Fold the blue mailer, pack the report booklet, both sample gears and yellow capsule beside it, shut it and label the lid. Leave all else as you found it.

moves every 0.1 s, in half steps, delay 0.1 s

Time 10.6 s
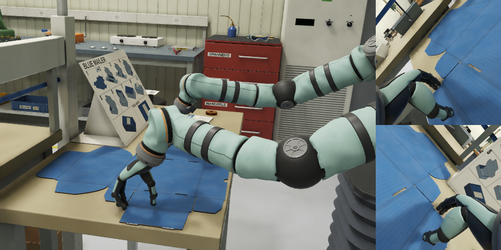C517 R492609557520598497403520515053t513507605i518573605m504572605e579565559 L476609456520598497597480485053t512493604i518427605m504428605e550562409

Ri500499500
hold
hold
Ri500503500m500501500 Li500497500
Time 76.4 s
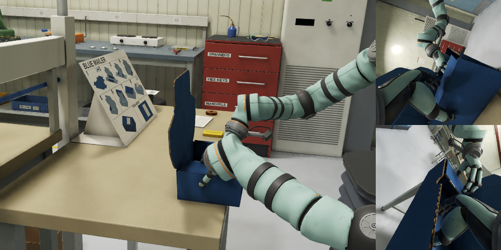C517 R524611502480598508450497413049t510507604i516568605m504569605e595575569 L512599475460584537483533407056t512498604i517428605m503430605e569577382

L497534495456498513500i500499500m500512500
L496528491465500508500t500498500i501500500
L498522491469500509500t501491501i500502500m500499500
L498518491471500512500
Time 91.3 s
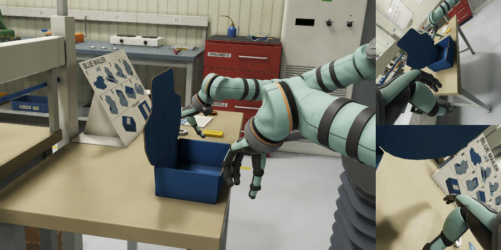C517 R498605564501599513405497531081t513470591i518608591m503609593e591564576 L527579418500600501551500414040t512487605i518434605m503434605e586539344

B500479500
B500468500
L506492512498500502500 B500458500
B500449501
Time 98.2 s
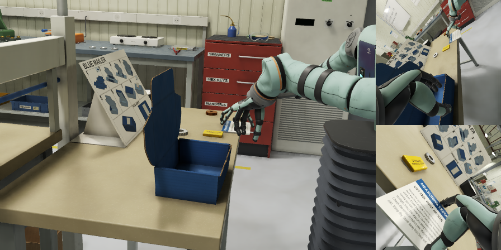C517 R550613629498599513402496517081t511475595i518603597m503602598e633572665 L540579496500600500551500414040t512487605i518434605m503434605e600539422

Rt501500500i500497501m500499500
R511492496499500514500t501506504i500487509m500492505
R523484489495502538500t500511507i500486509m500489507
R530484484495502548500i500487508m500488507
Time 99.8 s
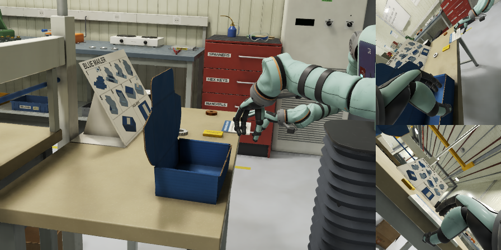C517 R560613622431571514430430514046t512509605i517568605m503568605e665585656 L540579496500600500551500414040t512487605i518434605m503434605e600539422

Rt500511500i500488500m500488500
Rt500510500i500488500m500488500
Rt500510500i500490500m500489500
Rt500509500i500495500m500495500
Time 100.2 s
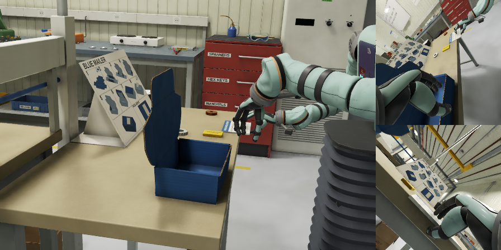C517 R559613622431571515431429514021t512521605i517555605m503555605e665585656 L540579496500600500551500414040t512487605i518434605m503434605e600539422

Rt500504500i500496500m500500499
Rt501503499i500497499m500497499
Rt501506497i500494498m500495498
Rt501509497i500491497m500493499
Rt501510497
R498488502t501511497m500493498
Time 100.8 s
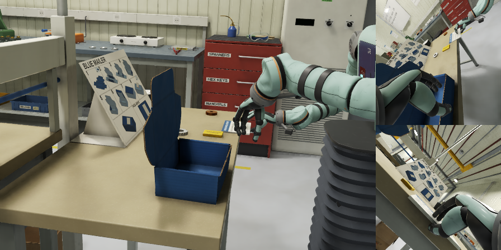C517 R559613622431570515431429514014t513525604i518550605m503553606e665585656 L540579496500600500551500414040t512487605i518434605m503434605e600539422

R491474504t501512497i500492498
R483460504t501513496
R476450505498500498500t501512496i499492497m500495498e471486520
R470440507t501511496i499491496m500495498e460482524
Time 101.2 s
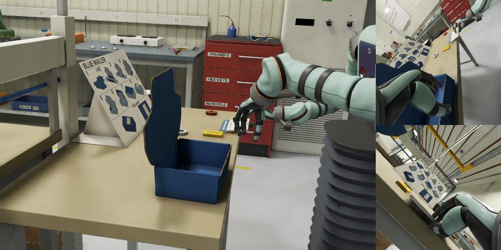C517 R556606623431571514431429514005t513530603i518548605m503549605e661583658 L540579496500600500551500414040t512487605i518434605m503434605e600539422

R463434508499500496500i499490496
R459432509499500494500t501510497m501496499
R457430509499500496500t501511496i499490496
R459426509499500496500t501512496i499489496m501495498e440474519
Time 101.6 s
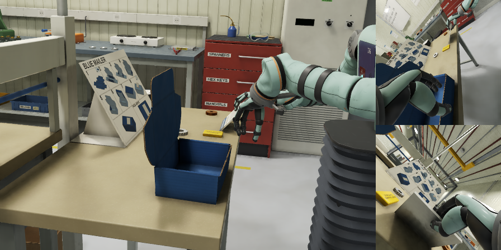C517 R547593625434573514428432514002t513532602i518546604m503547604e650580662 L540579496500600500551500414040t512487605i518434605m503434605e600539422

R461424510499500496500i499488495m500494497e440468521
R463422508499500496500t501513495e441470517
R463420508499500496500e440468513
R474438504
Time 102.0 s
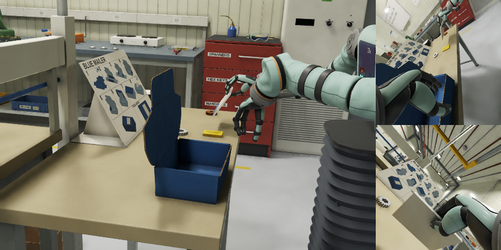C517 R538577626436576513426435515001t513532602i516545604m503546604e637573666 L540579496500600500551500414040t512487605i518434605m503434605e600539422

R491470502
hold
R504496501500500500500
hold
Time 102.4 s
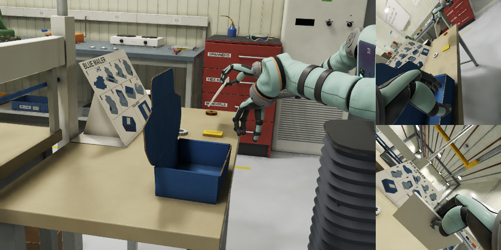C517 R535571627437576513425435515001t512532602i516545604m503546604e634572666 L540579496500600500551500414040t512487605i518434605m503434605e600539422

hold
B500504500
B501513500
B501526499
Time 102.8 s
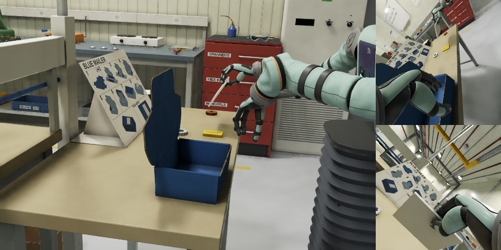C517 R535571626437577513425436515001t512532602i516545604m503546604e634571664 L540579496500600500551500414040t512487605i518434605m503434605e599539419

B502538499
B503547499
B503555498
B503560498
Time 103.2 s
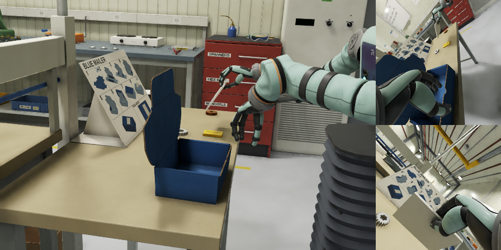C517 R531571608437577513425436515001t512532602i516545604m503546604e630572644 L536579478500600500551500414040t512487605i518434605m503434605e594539400

B503561498
B503560498
B503556499
R502498502t501513495i500487494m500495498 B502549499
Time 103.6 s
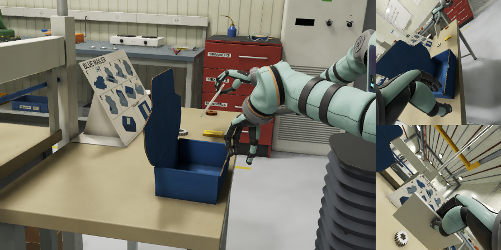C517 R526571583437577514425436516001t512532602i516545604m503546604e625572619 L530579452500600500550500414040t512487605i518434605m503434605e588539374

B502539499
B502527499
B501514499
hold
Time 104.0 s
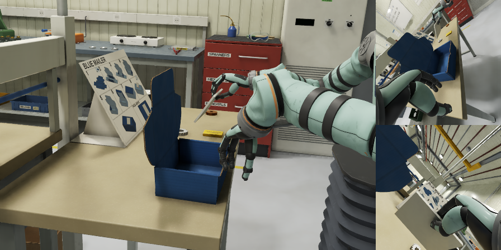C517 R523571568437577514425436516001t512532603i514545604m503546604e623571607 L526580437500600501550501413040t512487605i518434605m503434605e584539362

hold
hold
hold
hold
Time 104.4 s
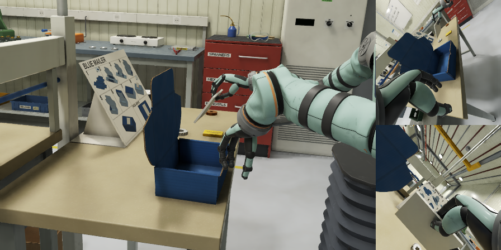C517 R523571569437577514425436516001t512532603i514545604m503546604e622572606 L526579438500600500550500413040t512487605i518434605m503434605e585539362

R493496449
R484496406t500513496i503486494
R482496389e424548419
R482496389e429538416
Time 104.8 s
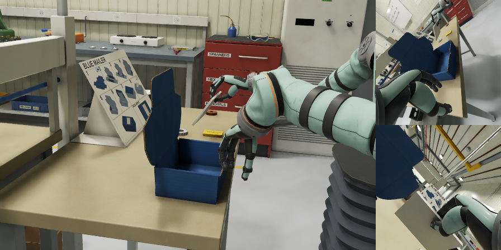C517 R520571555437577514425436516001t511531603i518544604m503546605e611580594 L526579438500600500550500413040t512487605i518434605m503434605e585539362

R483496387500498500500t502515494i497494497e435532409
R483494387t504517493i496498498e439524406 L504496501
R484494390e446514406
R484496392t505517494i498491496m501492497e451506407
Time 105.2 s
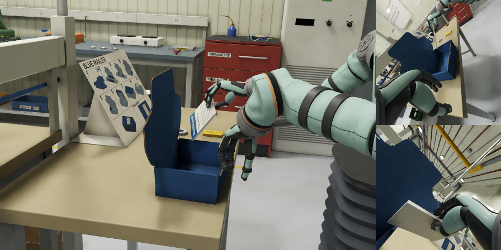C517 R516571530437577514425436516001t509532603i519544604m503547605e598586573 L526579438500600500550500413040t512487605i518434605m503434605e585538362

R482496391t504515495i498488495e455500408
R483498394e461494411
R483514406e472490426
R482532424t505516494i501487495e481492447
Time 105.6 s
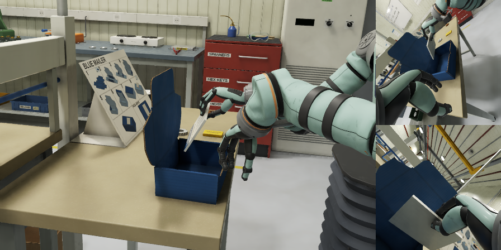C517 R511572506437577514425436516001t510531604i515544604m504545605e589585553 L526579438500600500550500413040t512487605i518434605m503434605e585538362

R483552459e493498478
R486566491e503504505
R488568506498498500500t505518493i499489495m500495497e507504514
R494562507e508504512
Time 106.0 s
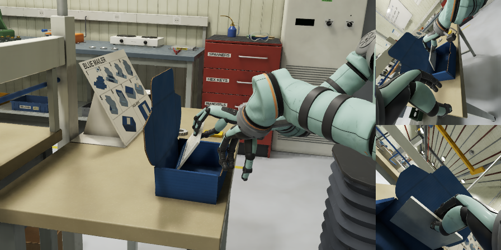C517 R507584498437577514425436516001t510531604i519543605m504545605e589585551 L526579438500600500550500413040t512487605i518434605m503434605e585538362

R503552503497498495500
R513542499498500491500
R519534498497500487500
R523530497496500483500t504514495i497492496m500496498
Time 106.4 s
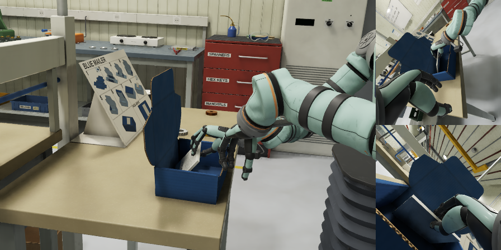C517 R508596498441579513422439516001t512530604i520542605m503545605e593587551 L526579438500600500550500413040t512487605i518434605m503434605e585538362

R521528499496500483500t501505498i499498499m500499500
R516526500496500483500t499501499i501501500m500501500
R508520502496500474500t499501499i501502500m500502500e498498489
R497514503495500468500t500503499i501502500m500502500e488492483
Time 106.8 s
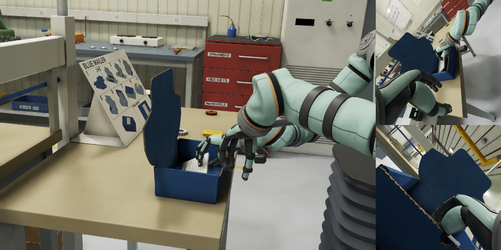C517 R513602497452587510415451518009t511523605i520543604m503547605e595589550 L526579438500600500550500413040t512487605i518434605m503434605e585539362

R491510502494500464500t500504499i500503500m500502500e485490478
R493508503492500461500t501502499i501507500m500505500
R502508500491500459500t501498499i501514500m500512500
R512510501491500459500t502498498i498516500m501512500e485488474
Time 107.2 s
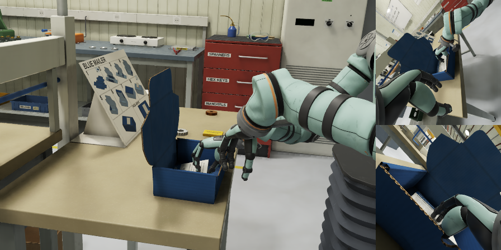C517 R512606497477597505405477520018t511520605i521549605m503552605e592587544 L526579438500600500550500413040t512487605i518434605m503434605e585539362

R510504500494500474500t501497499i498510500m501508500e487488487
Rt501499500i497503500m500501500e493492494
Ri498498500
R503496503
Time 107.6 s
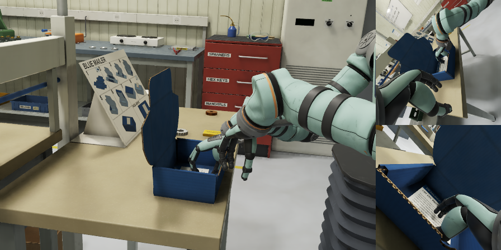C517 R514607496493600502402493520030t512518604i519561605m504561605e591586542 L526579438500600500550500413040t512487605i518434605m503434605e585538362

R503490503
R502454502e476482507
R501418504t500497500i500503500m500503500e455464516
R505404515500494498500e452458532
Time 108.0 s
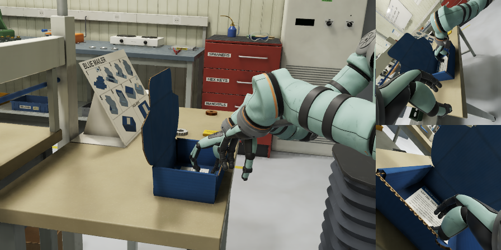C517 R514600497493600502402493520028t513519604i518559605m503560605e586582544 L526579438500600500550500413040t512487605i518434605m503434605e585538362

R510408535500486498500t500497500i500504500m500503500e457456556
R518440574500470498500t500496500i500504500m500504500e483468603
R525474608500456498500m500503500e516484637
R529490624501450496500t500495500i500505500m500505500
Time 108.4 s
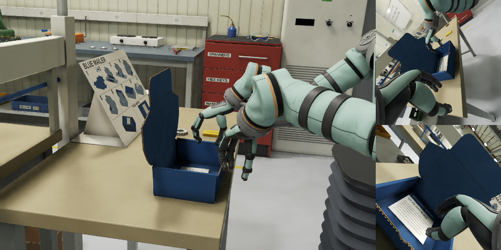C517 R516585508493600501400493503037t512515604i518564605m503564605e583576565 L526579438500600500550500413040t512487605i518434605m503434605e585538362

R531496626501448496500t500497500i500502500m500502500
R531496626501448496500t500494500i500505500m500505500
R529496624501448496500t500498500i500502500m500502500
R529496626501448496500t500494500i500506500m500506500e569476585
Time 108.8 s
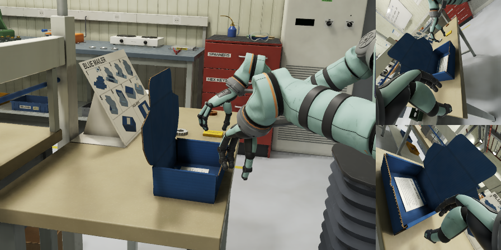C517 R522585535495600500407496465046t512510604i518568605m503569605e597572592 L526579438500600500550500413040t512487605i518434605m503434605e585538362

R529498626500448498500t500498500i500502500m500502500e564476568
R529498626500448498500t500494500i500506500m500506500e555474556
R528498628503448497500t500498500i500502500m500501500e541470546
R529498626503450497500t500493500i500507500m500507500e526468537
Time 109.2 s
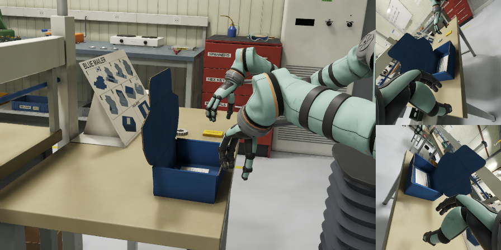C517 R529585563497600499428497431055t512506604i518573605m503573605e610567605 L526579438500600500550500413040t512487605i518434605m503434605e585539362

R529498624501450496500t500498500i500501500m500502500e516464528
R529496624501448496500t500493500i500506500m500507500e501460523
R527500623502448498500
R527518615502452498500
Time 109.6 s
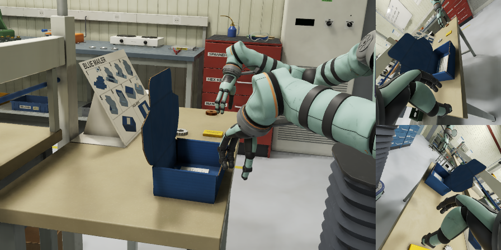C517 R535585590499600499459499409065t512500605i518578605m503578605e611559610 L526579438500600500550500413040t512487605i518434605m503434605e585539362

R524540600503458497500i500502500
R515576561502474498500
R506598520
R505568503502498498500
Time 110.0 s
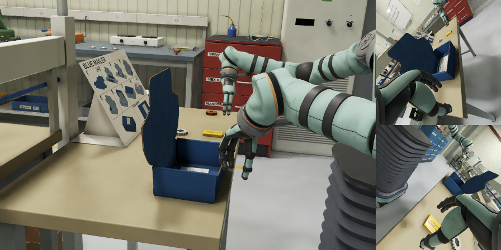C517 R538598607500600499484499401071t512497604i518581605m503581605e607561608 L526579438500600500550500413040t512487605i518434605m503434605e585538362

R504522499
hold
hold
B501501500
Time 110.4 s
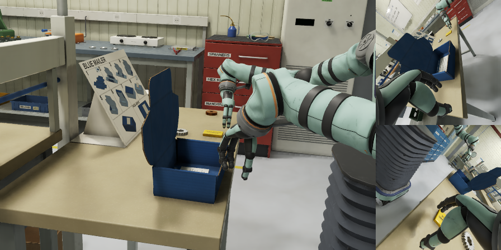C517 R538604607500600500484500401071t512497604i518581605m503581605e607562607 L526579438500600500550500413040t512487605i518434605m503434605e585538362

B507507498
B518517495
B527526492
R490498491 B530529491
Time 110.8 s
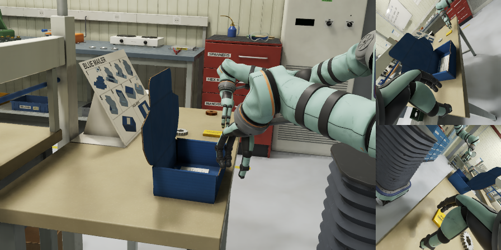C517 R535604605500600499483499401071t512497604i518581605m503581605e600562602 L521578436499600500549500413040t512487605i518434605m503434605e575539358

B527526493
B518517495
hold
hold
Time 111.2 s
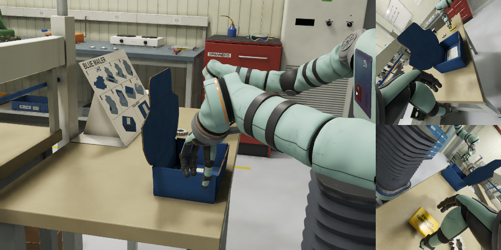C517 R523604597501600501481501402071t512497604i518581605m503581605e594562597 L505580429501600501547500412040t512487605i518434605m503434605e564538352

hold
hold
hold
hold
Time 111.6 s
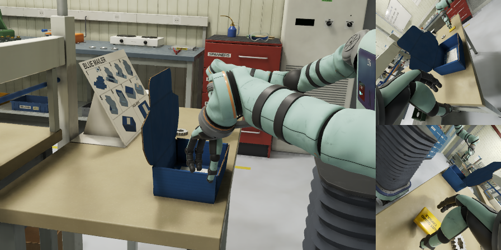C517 R526604599500600500481500402071t512497604i518581605m503581605e593562597 L508579431500600500547500412040t512487605i518434605m503434605e564539353

hold
hold
hold
hold
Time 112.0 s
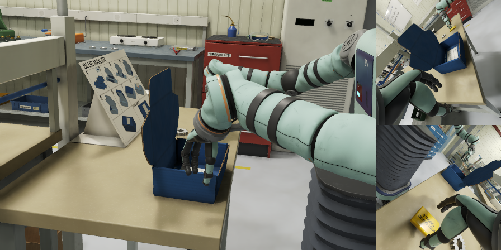C517 R525604599500600500481500402071t512497604i518581605m503581605e594562597 L508579430500600500547500412040t512487605i518434605m503434605e564538353

R501512496500498500500
R501528496
R501530496
R502526498
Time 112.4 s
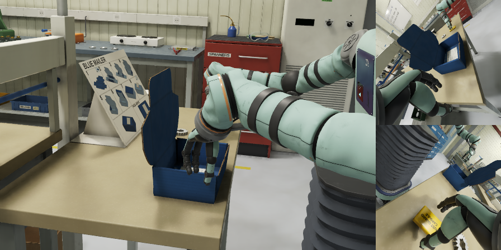C517 R525608599500600500482500402071t512497604i518581605m503581605e593564595 L507579430500600500547500412040t512487605i518434605m503434605e564538353

R504514501
hold
hold
Rt501503500i500496500m500497500
Rt501509500i500490500m500491500
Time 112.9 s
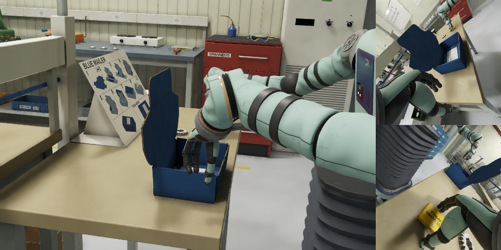C517 R525611599500600500482500402071t512497604i518581605m503581605e593565595 L507579430500600500547500412040t512487605i518434605m503434605e564538353

Rt500512500i500487500m500488500
Rt500512500i500487500m500488500
R502498498t500512500i500487500m500488500
Rt500511500i500495500m500489500
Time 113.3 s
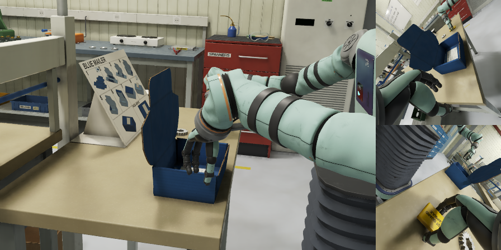C517 R525611599500600500482500402046t513509605i518567605m503569605e593565595 L507579430500600500547500412040t512487605i518434605m503434605e564538353

Rt500498500i500501500m500495500
Rt500505499i500497499m500500499
Rt501516497i500489498m501497498
Rt502527494i499483497m501493498
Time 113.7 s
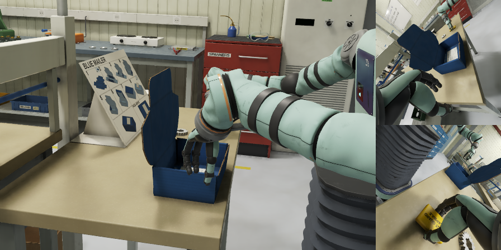C517 R525611599500600500482500402042t513510605i518565605m503565605e593565595 L507579430500600500547500412040t512487605i518434605m503434605e564538353

R502492500t502527494i499483497m500491498
R502472498t502528493i499481496m500489498
R502446498
R502422498
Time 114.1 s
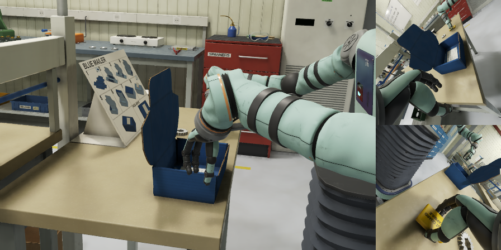C517 R525607598500600500482500402039t513512604i518564605m503564605e594562596 L507579430500600500547500412040t512487605i518434605m503434605e564538353

R502412498
R502440500
hold
hold
